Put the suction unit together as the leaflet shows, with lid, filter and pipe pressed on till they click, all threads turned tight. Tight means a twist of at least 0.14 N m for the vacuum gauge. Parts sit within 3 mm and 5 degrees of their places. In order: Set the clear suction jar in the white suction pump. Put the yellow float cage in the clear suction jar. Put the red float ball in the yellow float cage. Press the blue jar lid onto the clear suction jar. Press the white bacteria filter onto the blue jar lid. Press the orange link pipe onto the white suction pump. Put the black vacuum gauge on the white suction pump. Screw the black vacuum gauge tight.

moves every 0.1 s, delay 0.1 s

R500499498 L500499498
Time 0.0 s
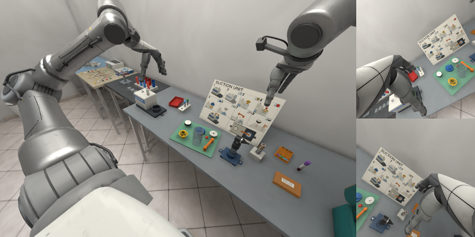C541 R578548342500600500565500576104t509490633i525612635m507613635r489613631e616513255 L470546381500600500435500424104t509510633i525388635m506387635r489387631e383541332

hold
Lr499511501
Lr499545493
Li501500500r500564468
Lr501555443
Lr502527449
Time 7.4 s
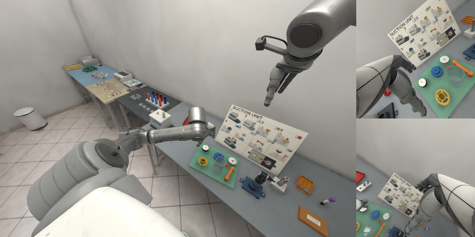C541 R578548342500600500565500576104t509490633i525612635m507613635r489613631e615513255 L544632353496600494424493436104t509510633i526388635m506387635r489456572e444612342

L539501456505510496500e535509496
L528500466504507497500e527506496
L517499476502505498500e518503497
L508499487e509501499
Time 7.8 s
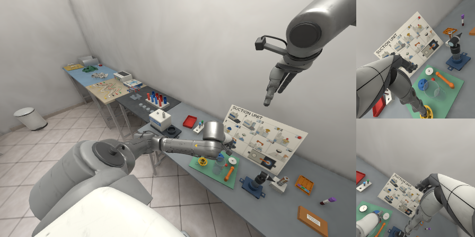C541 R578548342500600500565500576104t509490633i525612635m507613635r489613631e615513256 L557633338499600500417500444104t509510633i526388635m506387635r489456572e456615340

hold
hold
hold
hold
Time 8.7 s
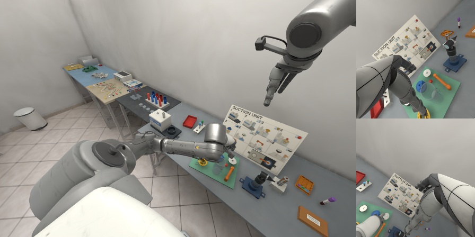C541 R578548342500600500565500576104t509490633i525612635m507613635r489613631e615513255 L558632337500600500417500445104t509510633i526388635m506387635r489456572e456615340

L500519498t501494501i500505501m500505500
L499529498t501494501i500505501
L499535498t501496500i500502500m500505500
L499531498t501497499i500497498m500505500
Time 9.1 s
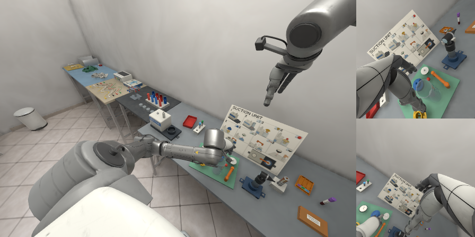C541 R578548342500600500565500576104t509490633i525612635m507613635r489613631e615513255 L557644337500600499417499445093t510504634i525397637m506392635r489456572e452620336

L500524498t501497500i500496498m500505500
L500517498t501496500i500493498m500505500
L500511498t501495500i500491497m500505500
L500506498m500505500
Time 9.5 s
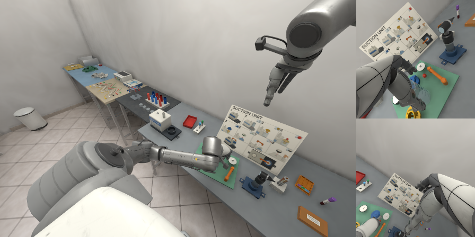C541 R578548342500600500565500576104t509490633i525612635m507613635r489613631e615513255 L557653336500600500417500445087t510499634i525394637m506398635r489456572e450622333

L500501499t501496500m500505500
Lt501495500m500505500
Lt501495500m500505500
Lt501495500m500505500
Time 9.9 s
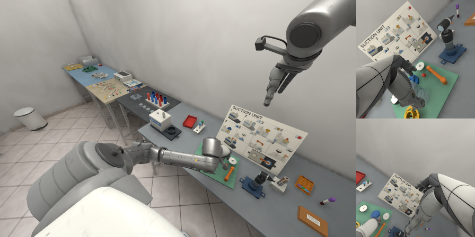C541 R578548342500600500565500576104t509490633i525612635m507613635r489613631e615513255 L558653337500600500417500445078t511493634i525393636m506405635r489456572e450623332

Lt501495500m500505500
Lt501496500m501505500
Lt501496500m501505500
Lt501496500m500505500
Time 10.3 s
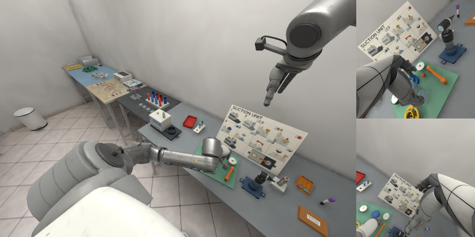C541 R578548342500600500565500576104t509490633i525612635m507613635r489613631e615513255 L558653337500600500417500445070t512488634i525393636m507411635r489456572e450623332

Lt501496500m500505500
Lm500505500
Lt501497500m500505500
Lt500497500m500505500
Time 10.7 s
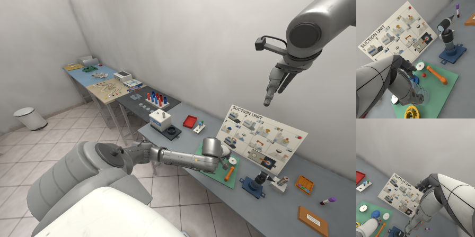C541 R578548342500600500565500576104t509490633i525612635m507613635r489613631e615513255 L558653337500600500417500445063t513484634i525393636m507417635r489456572e450623332

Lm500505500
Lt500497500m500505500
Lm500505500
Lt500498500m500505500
